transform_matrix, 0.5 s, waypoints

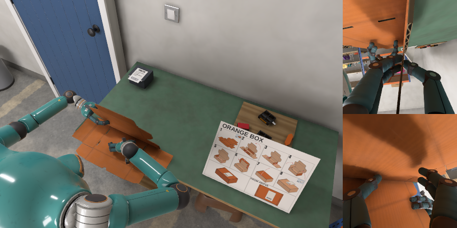R 445 4 26, 37 59 -71, -74 65 16, 79, tips 0 -49 145, 12 48 147, -12 48 147. L 498 112 91, -1 -94 -35, 97 -9 21, 0, tips 0 13 144, 12 -1 146, -12 -1 145. Base. Camera -62 -530 1161, 56 27 -79, 44 -90 1
right matrix: -0.559 -0.741 0.372 0.445 -0.471 0.653 0.593 0.004 -0.683 0.157 -0.714 0.026; gripper: 0.079; thumb: 0.000 -0.049 0.145; index: 0.012 0.048 0.147; middle: -0.012 0.048 0.147
left matrix: 0.223 0.975 -0.009 0.498 0.341 -0.087 -0.936 0.112 -0.913 0.206 -0.352 0.091; gripper: 0.000; thumb: 0.000 0.013 0.144; index: 0.012 -0.001 0.146; middle: -0.012 -0.001 0.145
base: 0.000 0.000 0.000

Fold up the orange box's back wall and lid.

right matrix: -0.515 -0.738 0.437 0.444 -0.359 0.648 0.672 0.004 -0.779 0.189 -0.598 0.020; gripper: 0.080; thumb: 0.000 -0.049 0.146; index: 0.012 0.048 0.146
left matrix: 0.483 0.874 -0.048 0.474 0.338 -0.237 -0.911 0.112 -0.807 0.424 -0.410 0.078; thumb: 0.000 -0.009 0.132; index: 0.012 0.018 0.134; middle: -0.012 0.014 0.136
